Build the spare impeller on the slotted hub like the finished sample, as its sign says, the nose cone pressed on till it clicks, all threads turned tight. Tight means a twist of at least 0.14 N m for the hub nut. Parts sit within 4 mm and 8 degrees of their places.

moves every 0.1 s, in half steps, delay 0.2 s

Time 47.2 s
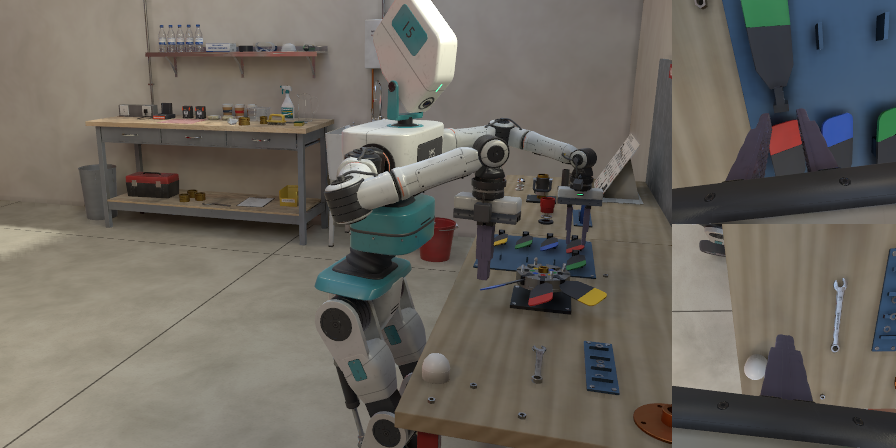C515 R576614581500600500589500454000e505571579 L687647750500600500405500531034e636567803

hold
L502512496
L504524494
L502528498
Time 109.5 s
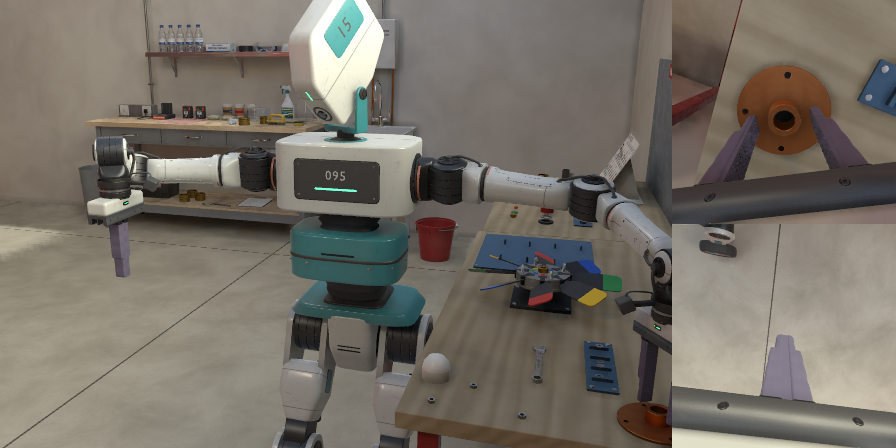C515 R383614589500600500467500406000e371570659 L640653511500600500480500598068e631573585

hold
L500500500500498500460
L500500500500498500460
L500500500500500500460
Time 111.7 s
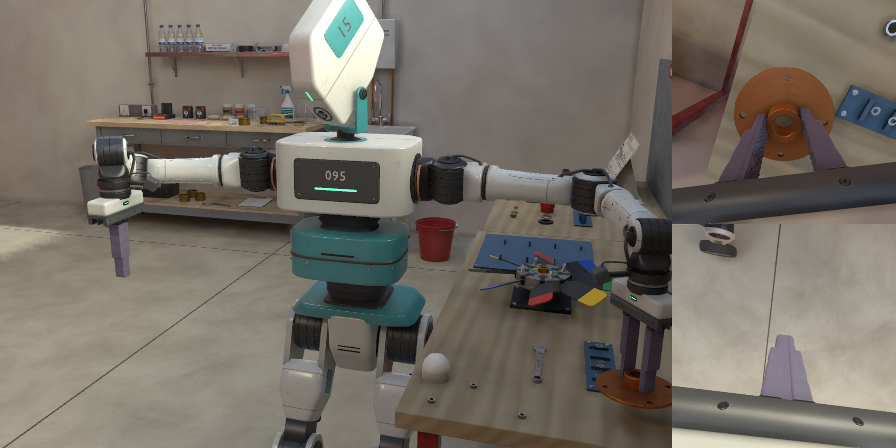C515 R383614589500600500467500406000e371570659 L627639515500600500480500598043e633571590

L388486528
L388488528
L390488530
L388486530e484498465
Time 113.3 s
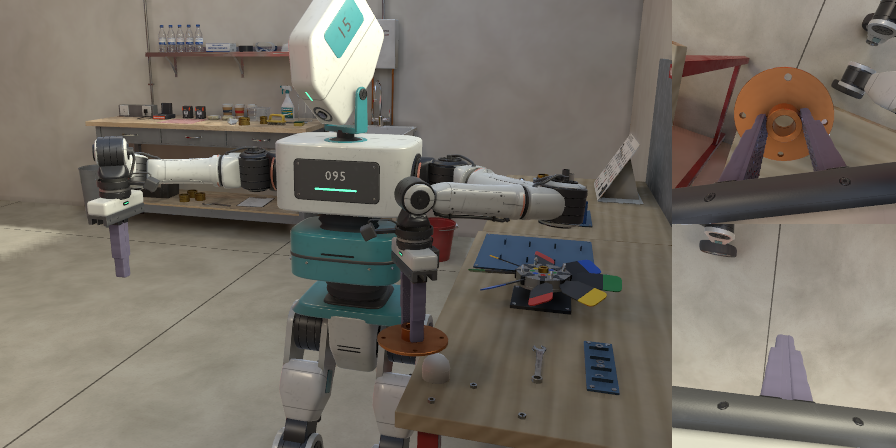C515 R383614589500600500467500406000e371570659 L531627540501600500480500598043e603568556

L392484528
L392484528
L392486528
L394486527
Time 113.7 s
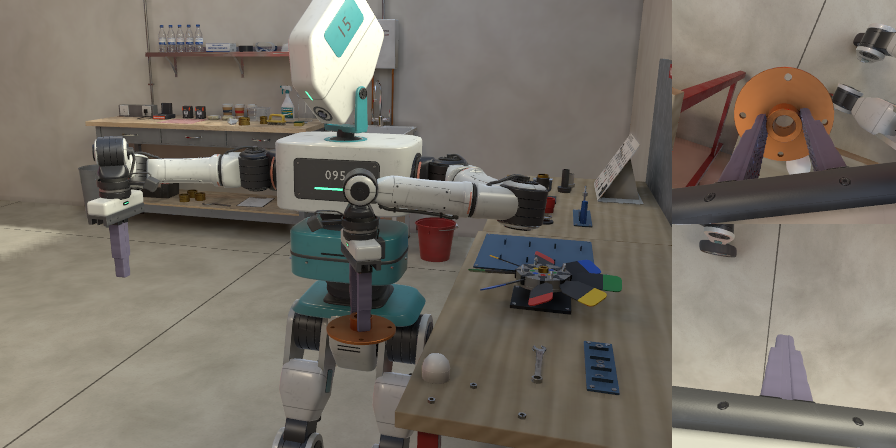C515 R383614589500600500467500406000e371570659 L506624546500600500480500598043e581566547

L413488522
L435490517
L455494511
L468496508
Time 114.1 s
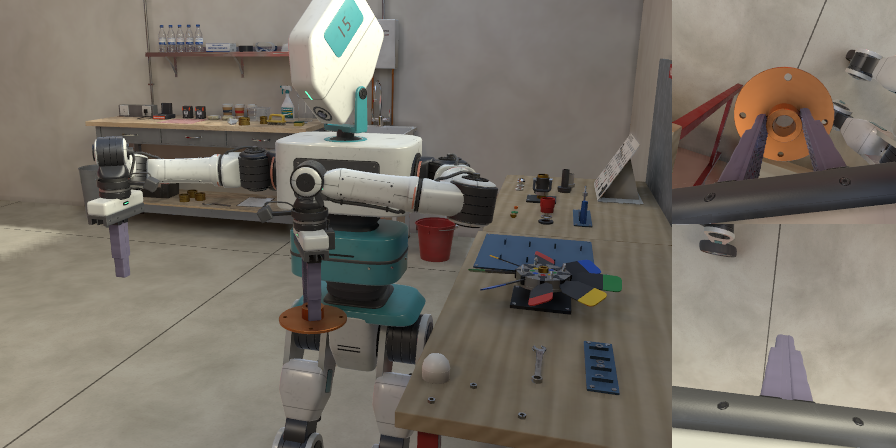C515 R383614589500600500467500406000e371570659 L484622553501600500480500598043e558564545

L484496503
hold
L500498500
hold
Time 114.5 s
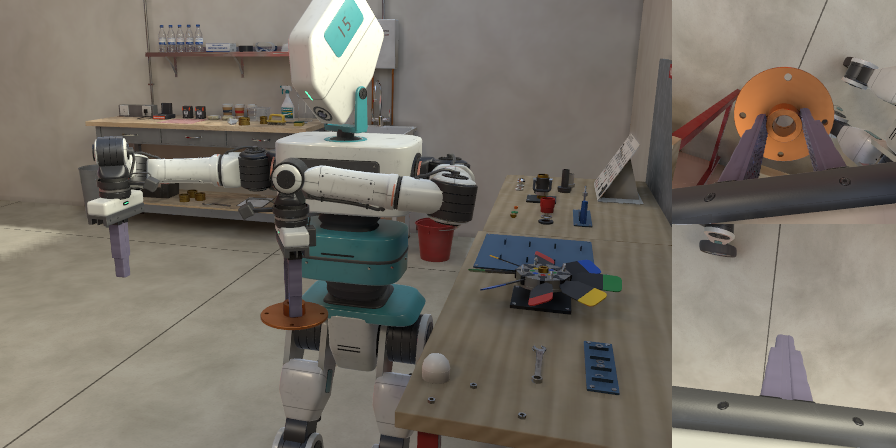C515 R383614589500600500467500406000e371570659 L477621554500600500480500598043e551563546

hold
B494500505
B484500515
B473499525
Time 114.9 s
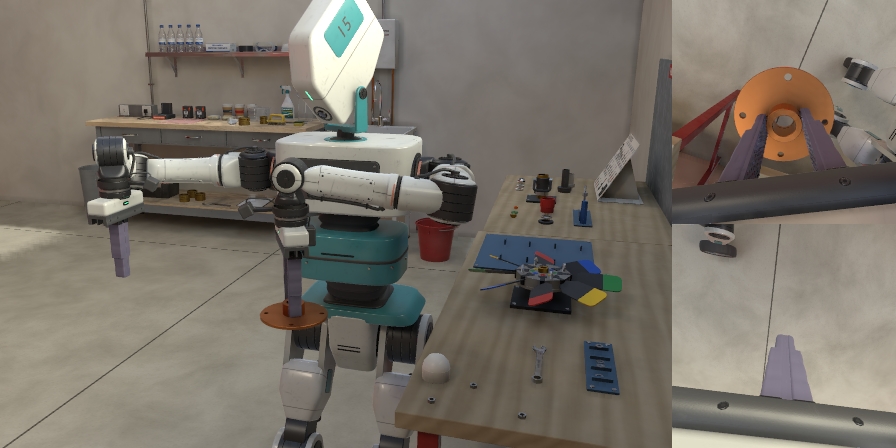C515 R383614589500600500467500405000e371570659 L477621554500600500480500598043e551563546

L504496504 B462499534
R502498500 B453498542
B446498550
B441497555
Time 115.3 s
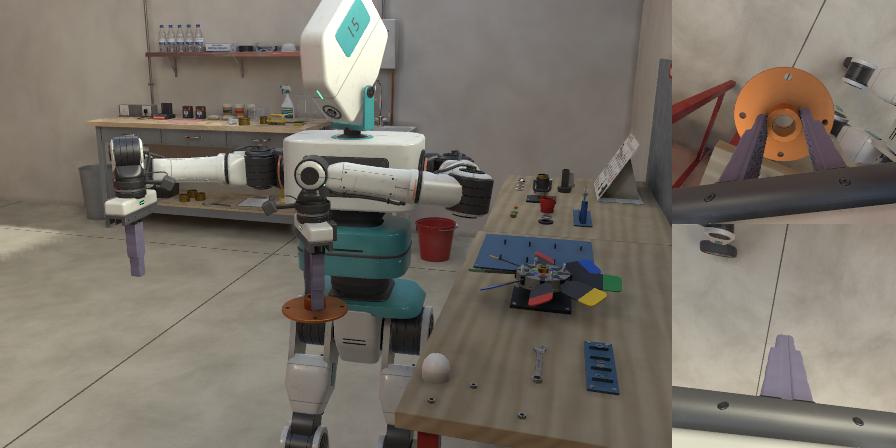C515 R393615591500600500475500403000e374570660 L489621565500600500471500596043e562563560

R500500500 B437497558
B435496560
L500498500 B435496560
B437496557
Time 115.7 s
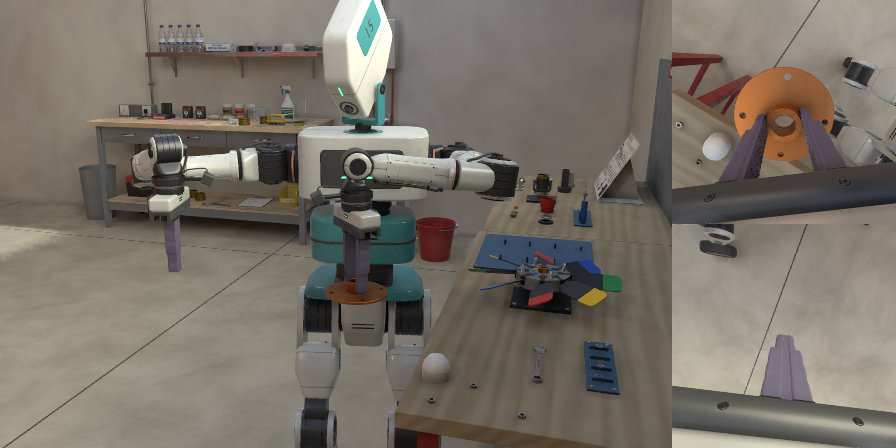C515 R412614598500600500492500400000e381570662 L511621589500600500455500590043e583563594

L500498500 B442497553
B448498548
B456498542
B465499533
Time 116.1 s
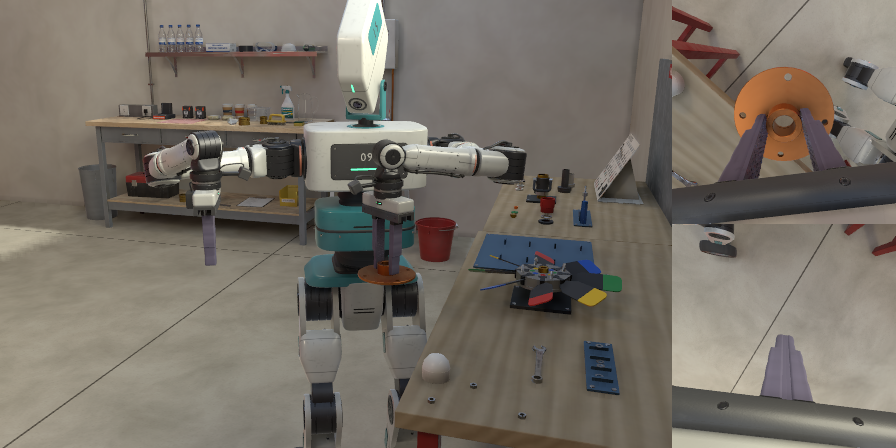C515 R429614608500600500510500400000e388570666 L529621616500600500441500581043e598564635

R498502500 B475499524
B485500513
R498500498 L498500498 B496500506
R498500498 B503500507
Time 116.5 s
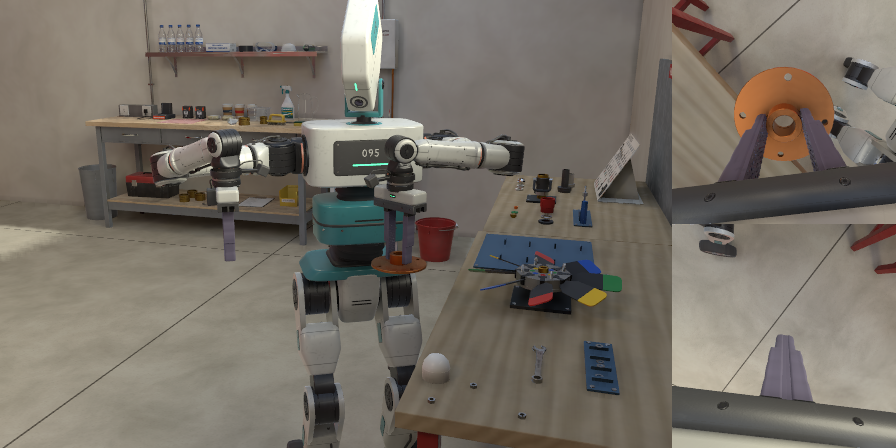C515 R437614615499600500519500402000e392570669 L536621632500600500434500575043e604563660

L500500496 B506500516
B508500527
R504500502 L502498502 B511501538
B513501546
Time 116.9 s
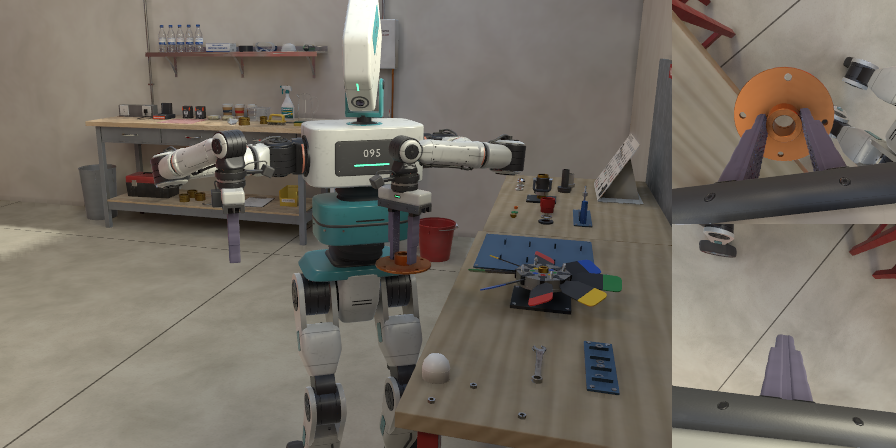C515 R442614611500600500522500403000e394570666 L540621631500600500431500572043e606563663

R504500498 B516501554
B518501561
B520501567
L502498500 B521501572
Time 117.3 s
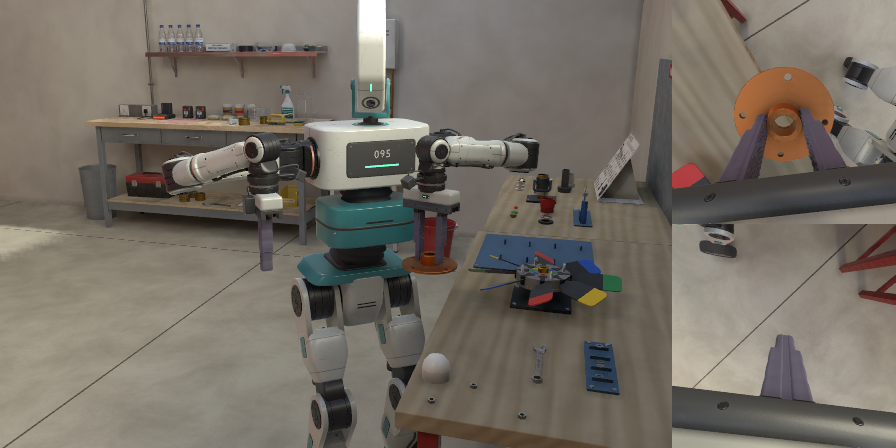C515 R463614595500600500537500407000e406570644 L557621630500600500421500561043e617563671

B522502576
B523502578
R502500500 B523502579
L500498502 B523502578
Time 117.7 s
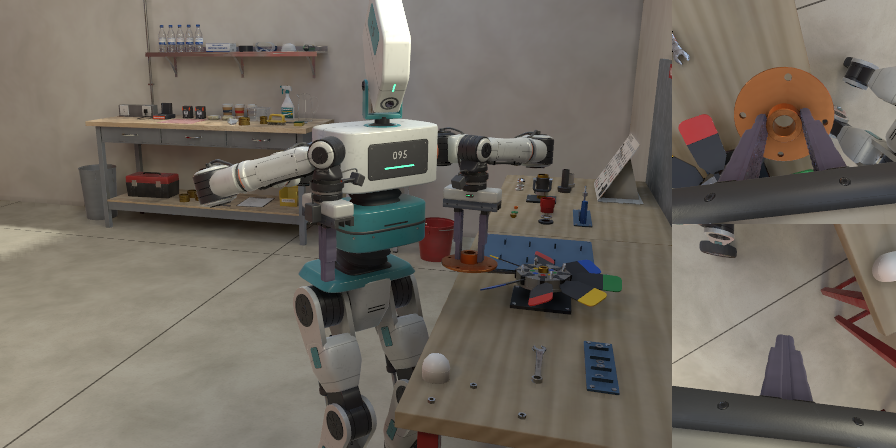C515 R499614578500600500557500418000e431570614 L582621633500600500409500542043e631563686

B523502577
B522501574
B521501570
B519501564
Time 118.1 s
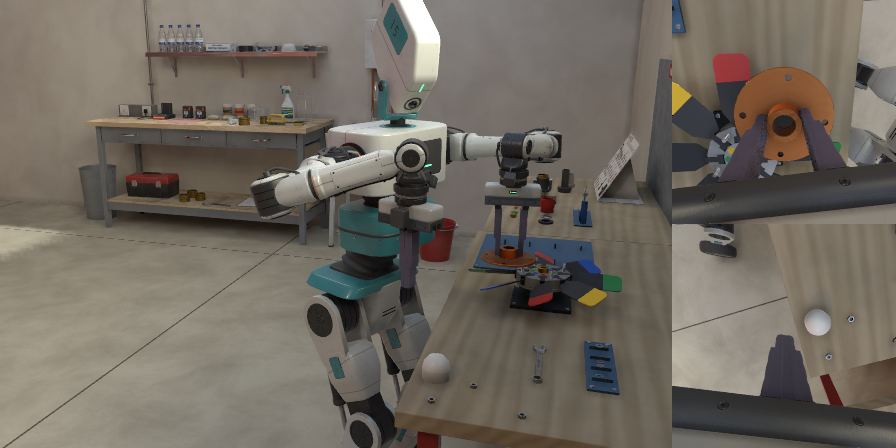C515 R540614569500600500575500433000e466570587 L608621643500600500402500519043e643563706

B517501558
R498498500 B515501550
B513501542
R498500500 L498498498 B510500533
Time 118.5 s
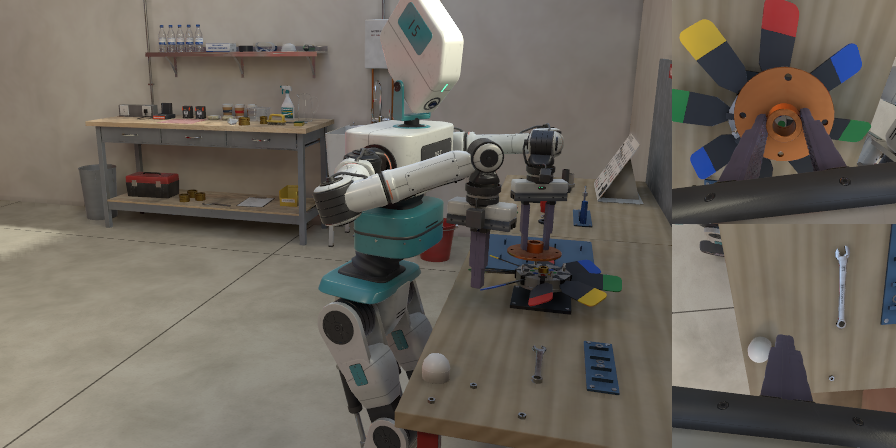C515 R574614569499600500586500449000e499570572 L626621654500600500400500500043e649563723

R498500500 B506500523
L498498498 B503500513
R496500498
hold
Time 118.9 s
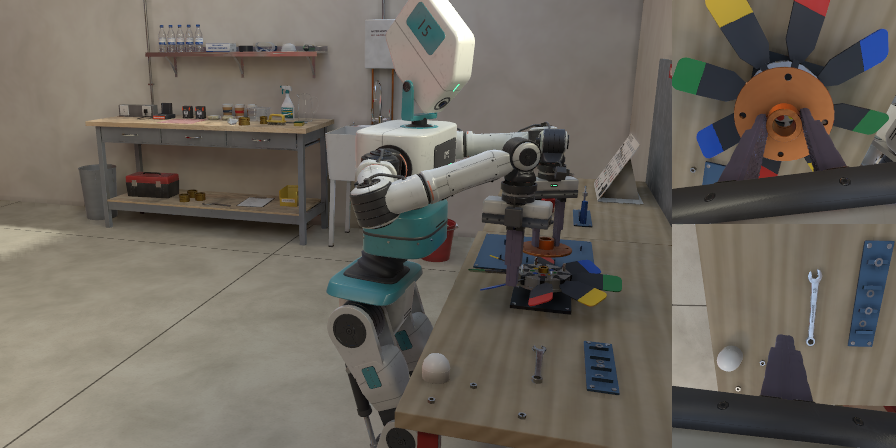C515 R589614571499600500590500457000e517570567 L634621661500600500400500491043e650563733

R498500500
hold
L500498500
hold
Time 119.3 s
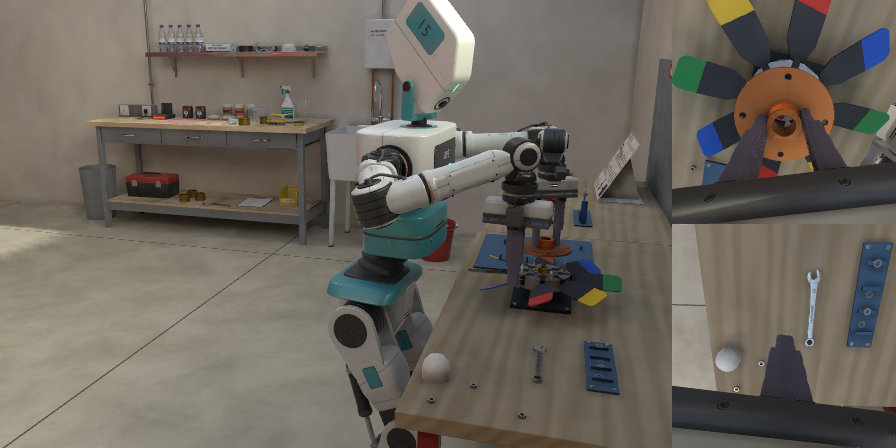C515 R589614571500600500590500457000e518570567 L634621661500600500400500491043e650563734

hold
L486500495500460500500
L473504490500420500500
L467506488500408500500
L469504488500408500500
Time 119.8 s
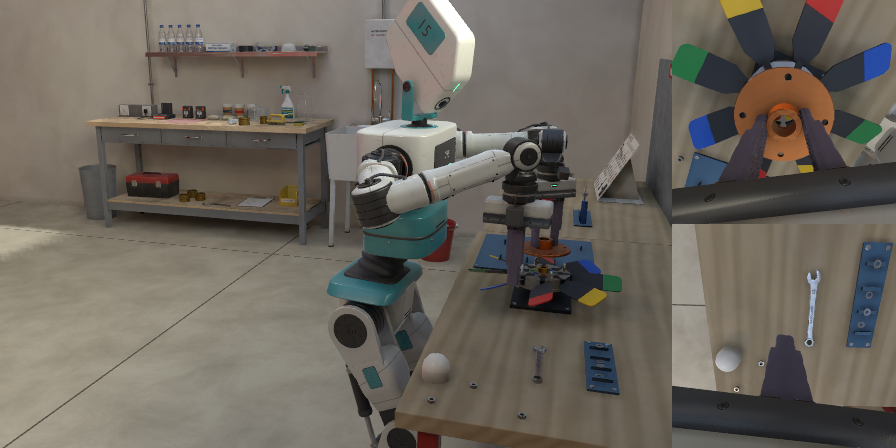C515 R589614571500600500590500457000e518570567 L632621660500600500405500470043e650563733

L469504488500406500500
L467504488500406500500
L467504488500406500500
L469504488500406500500
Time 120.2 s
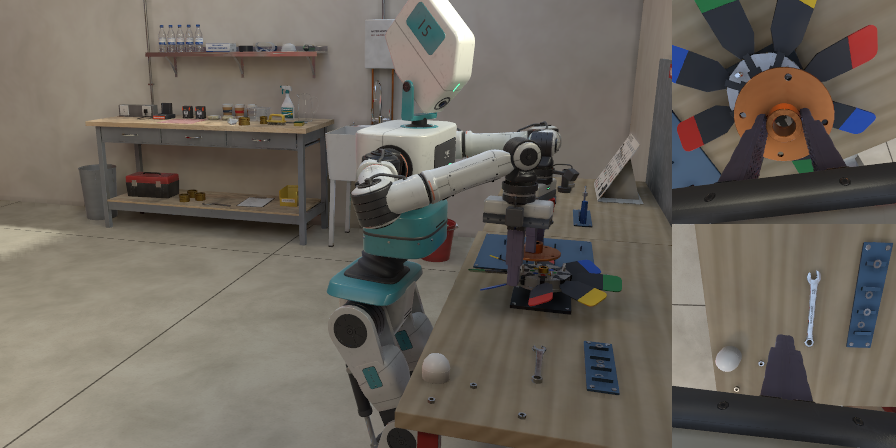C515 R589614571500600500590500457000e518570567 L625623657500600500447500415043e649563729

L469504488500408500500
L471504488500414502500
L483502493500446502500
L494500498500482500500
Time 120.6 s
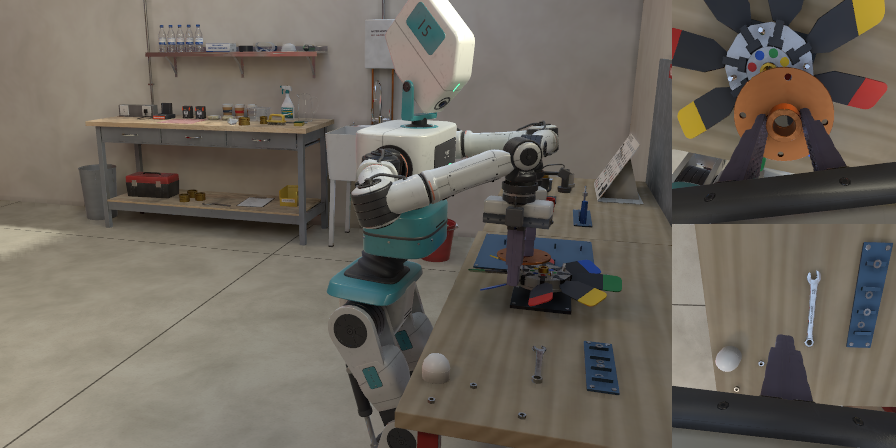C515 R589614571500600500590500457000e518570567 L618624655500600500514500401043e647561725

L500498500
hold
L506498502
L529502510
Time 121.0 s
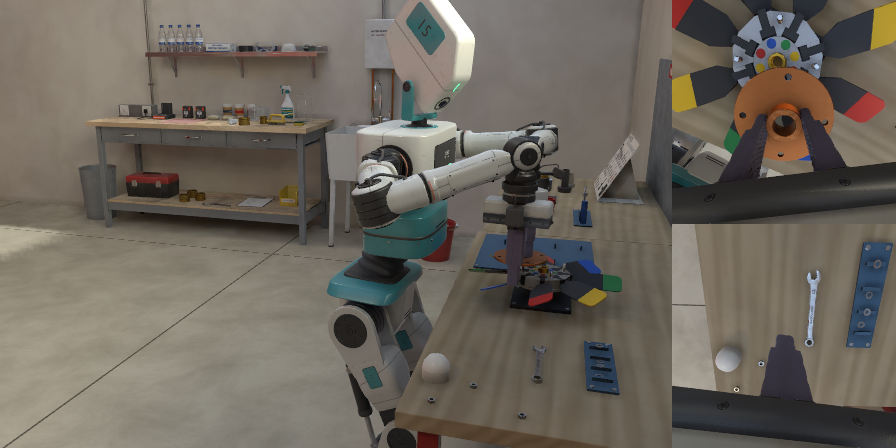C515 R589614571500600500590500457000e518570567 L616624654500600500530500404043e646561723

L555504518500498500500
L570506521
L568510521
L547518515
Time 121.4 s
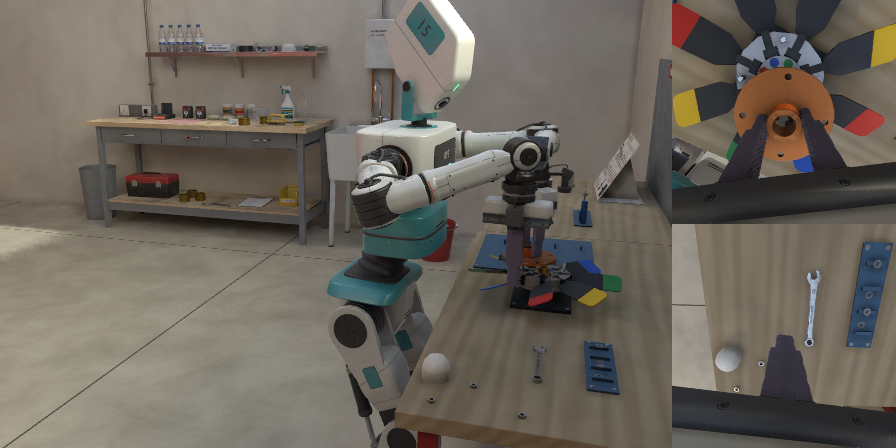C515 R589614571500600500590500457000e518570567 L625625657500600500530500405043e648562727

L525522508
L508516503
hold
hold
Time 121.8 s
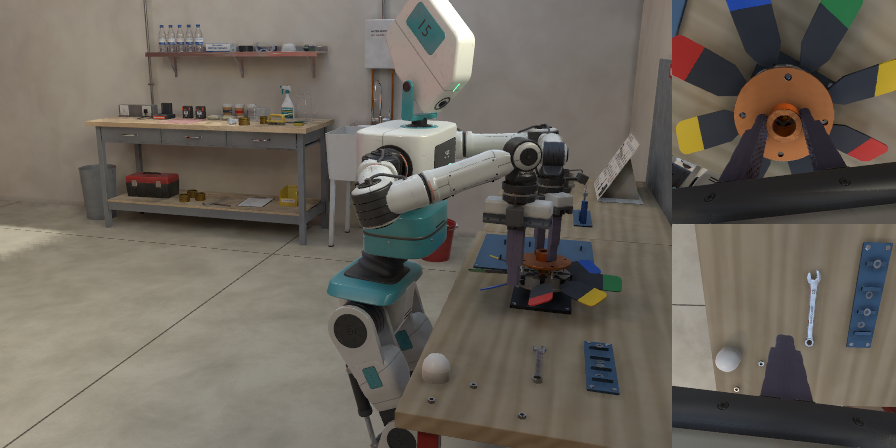C515 R589614571500600500590500457000e518570567 L634629660500600500530500405043e650564733

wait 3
L500502500
L500508500
L498510500
L498510500
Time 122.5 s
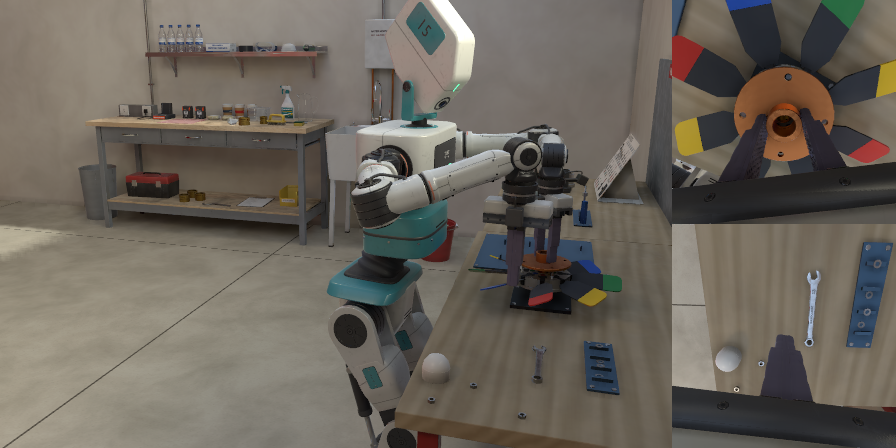C515 R589614571500600500590500457000e518570567 L634630660500600500530500405043e650565733

L500510498
L500510498
L500510500
L500510500
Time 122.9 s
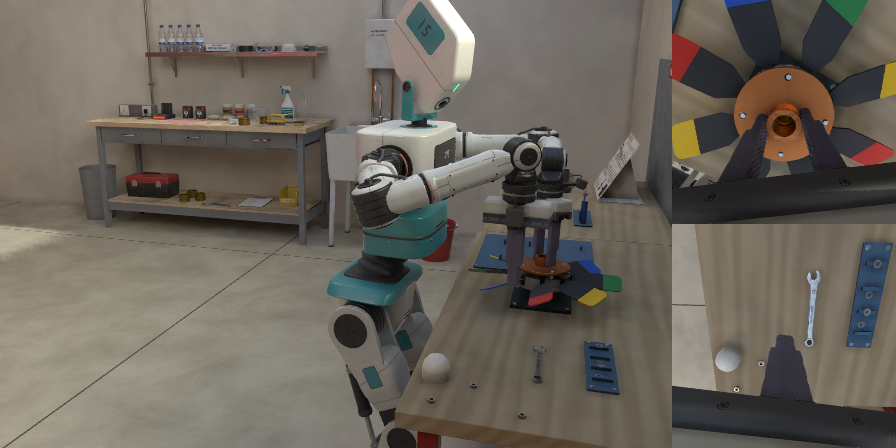C515 R589614571500600500590500457000e518570567 L633633659500600500530500405043e650566733

L500510500
L500510500
L500506500
L500506500
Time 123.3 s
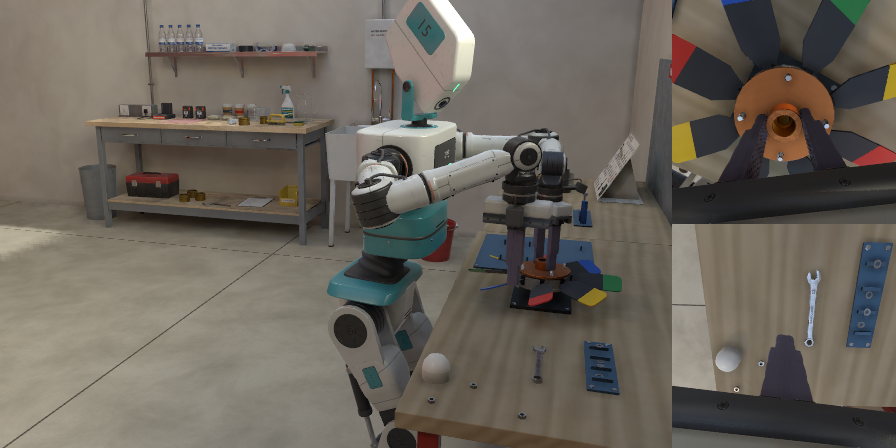C515 R589614571500600500590500457000e518570567 L633635659500600500530500405043e650568733

hold
hold
hold
L500498500
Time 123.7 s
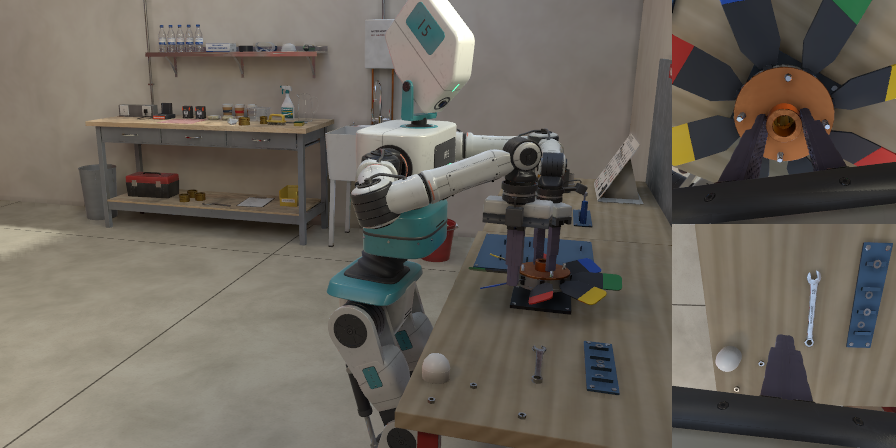C515 R589614571500600500590500457000e518570567 L633636659500600500530500405043e650568733

hold
hold
hold
hold
hold
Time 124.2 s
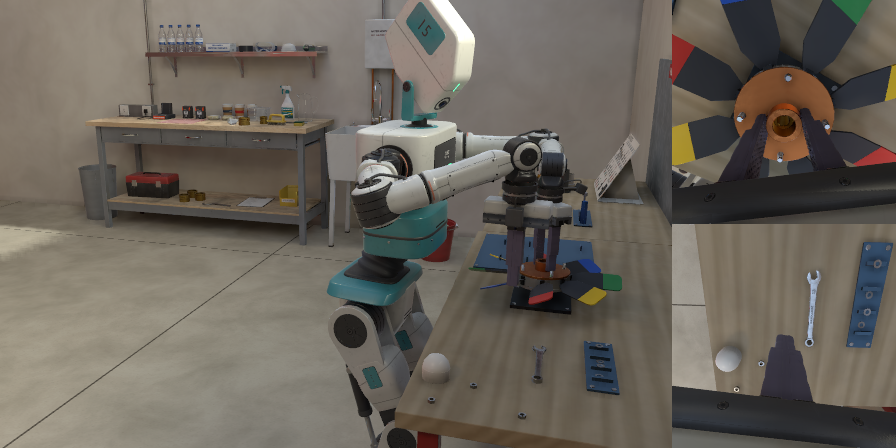C515 R589614571500600500590500457000e518570567 L633635659500600500530500405043e650568733

hold
hold
L500502500500500500515
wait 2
L500500500
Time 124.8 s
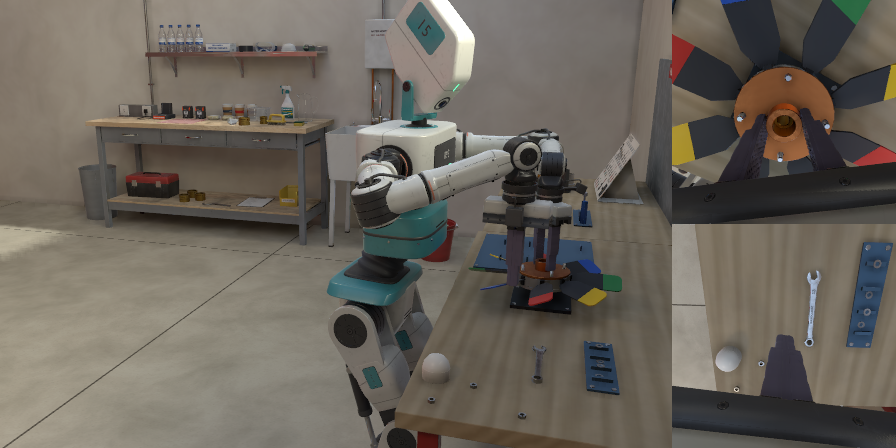C515 R589614571500600500590500457000e518570567 L633635659500600500530500405043e650568733

hold
hold
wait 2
R522512506500518500526 L502472504
R549526513500538500500 L505444514
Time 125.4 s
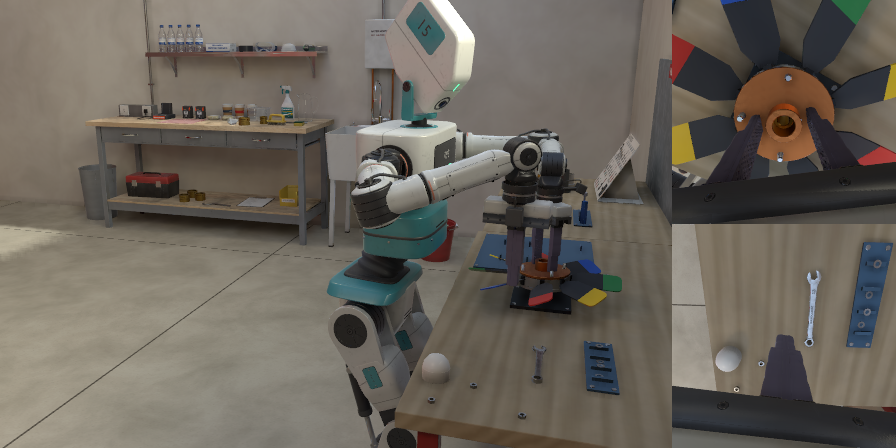C515 R589614571500600500590500457000e518570567 L633635659500600500530500405058e650568733

R575540517500558500500 L522444553
R594550522500574500500 L541458593
R604556527498582500500 L548472613
R608556527498584498500 L550480619
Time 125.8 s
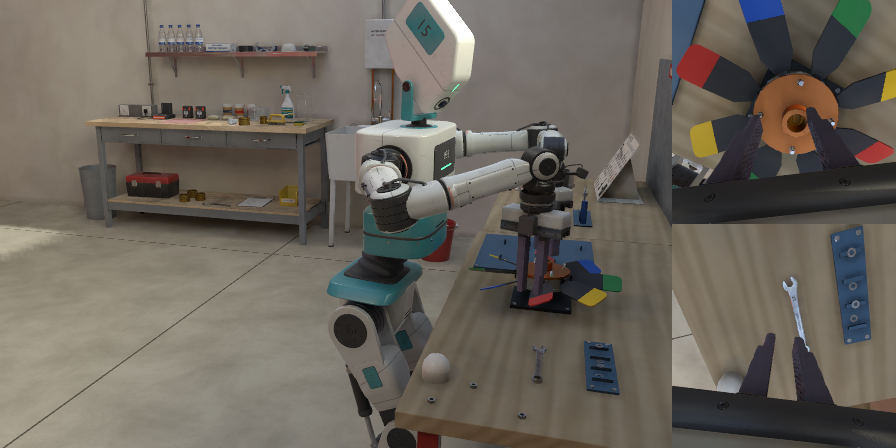C515 R601621574500600500571501430026e527572567 L637626667500600500530500405058e651563738

R608558525498584498500 L550486619
R606558523498584498500 L550488619
R604562523498580498500 L548488619
R594566522500572498500 L548488619
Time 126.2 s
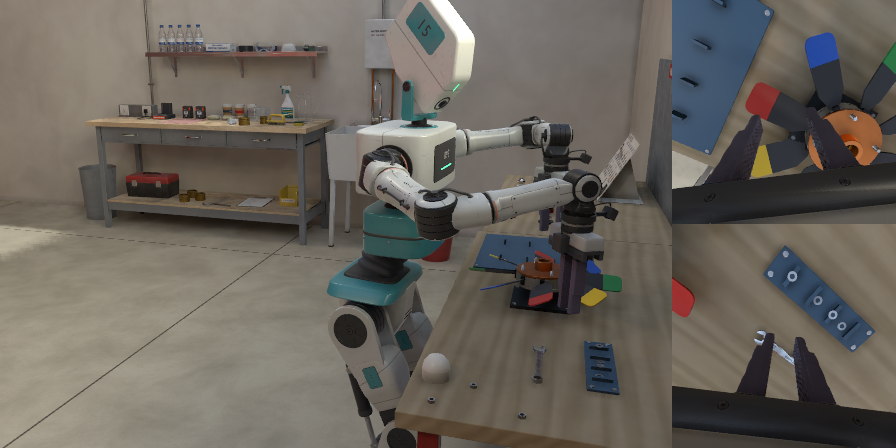C515 R625633580499600500515500401026e549577571 L648621693500600499530499405058e652563765

R563566514500550498500 L550488619
R532560506498526498500 L550486617
R512536501 L548486617
L548488617
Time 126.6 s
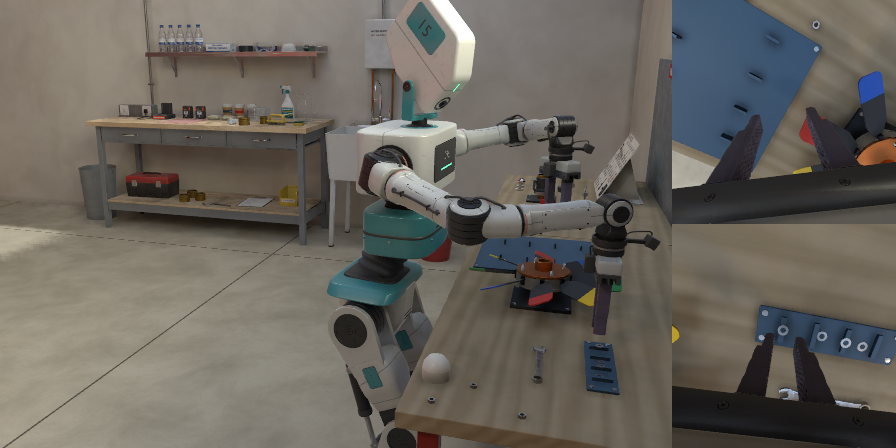C515 R641648583499600501470500405026e566583580 L659618719500600499530499405058e644564789

R500500498500500498500 L546488611e452496557
L541490597
R500500500 L531492570
L519494545
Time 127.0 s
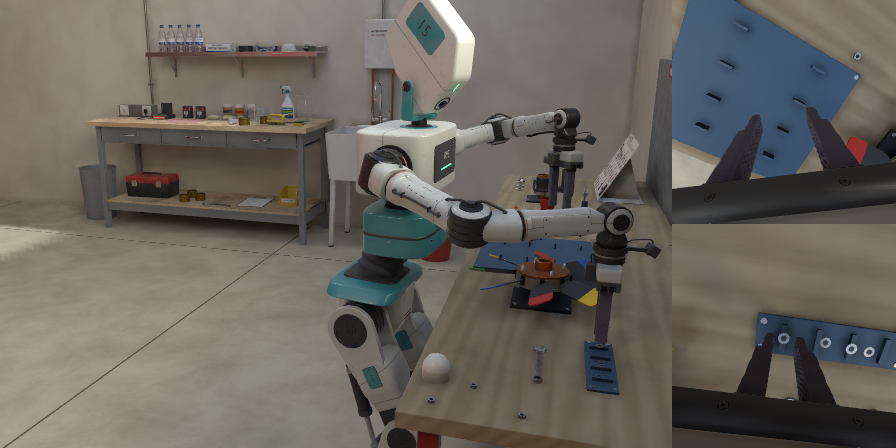C515 R642650583500600500468500405026e567585581 L670616744500600499530499405058e633565806

L509496521
hold
hold
hold
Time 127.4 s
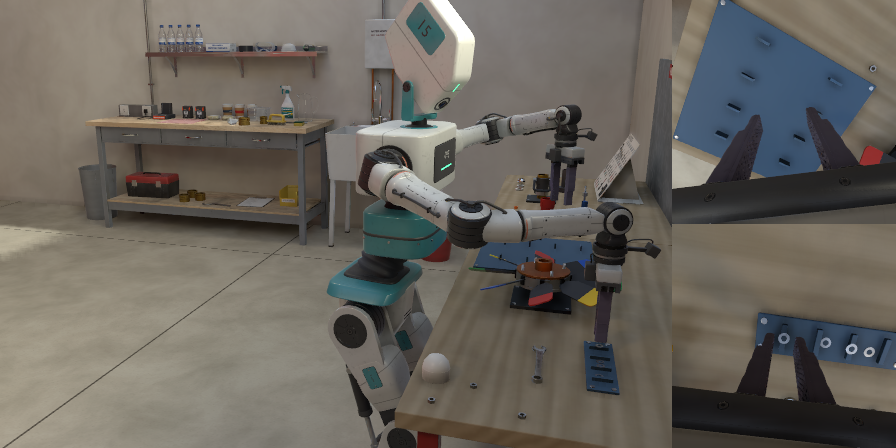C515 R642650584500600500468500405026e567585581 L673614752500600500530500405058e629565810

hold
R502520500
R502536500500500500474
R500528500
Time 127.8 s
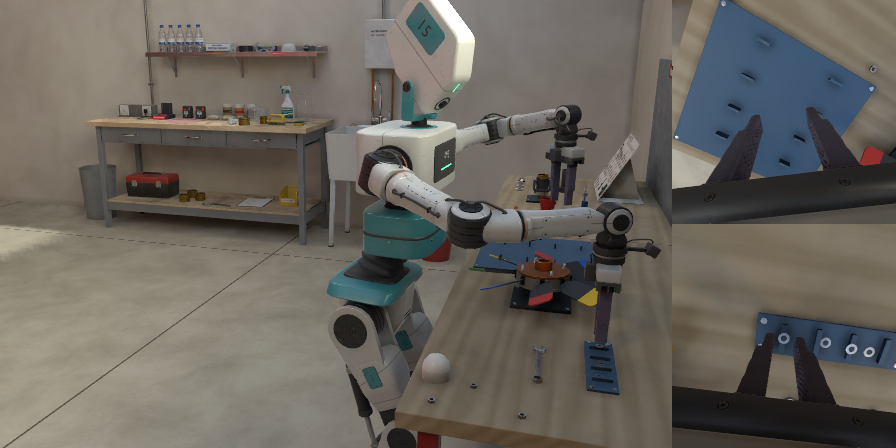C515 R642651583500600500468500405026e567585581 L673614752500600500530500405058e629565810

R500508500
L500500500
hold
hold
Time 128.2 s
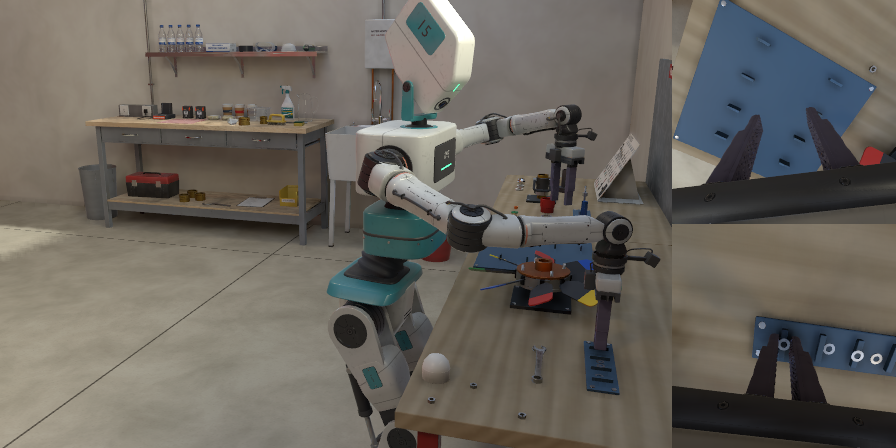C515 R643655584500600500468500405015e567587582 L673614752500600500530500405058e629565810

R500466504
R499430514
R495416542
R491424573
R489442595
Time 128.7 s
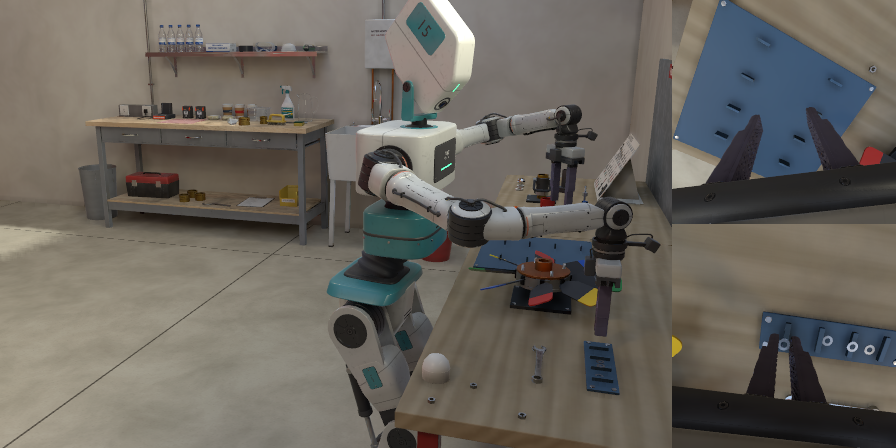C515 R642646586500600500468500405015e567584581 L673614752500600500530500405058e629565810

R485458607
R486468613
R486472613e532486522
R486474613e532468522
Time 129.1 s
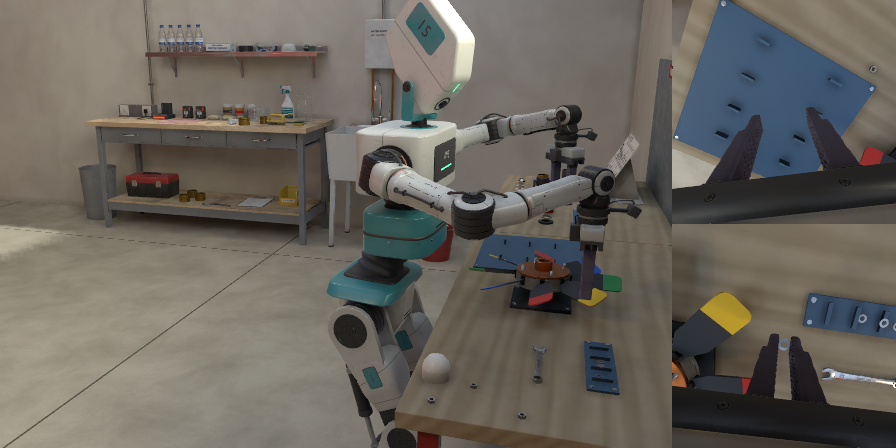C515 R640634607501600500468500405015e569581582 L673615752500600500530500405058e629565810

R486472613e538468529
R486472615e543460535
R486474615
R486472613
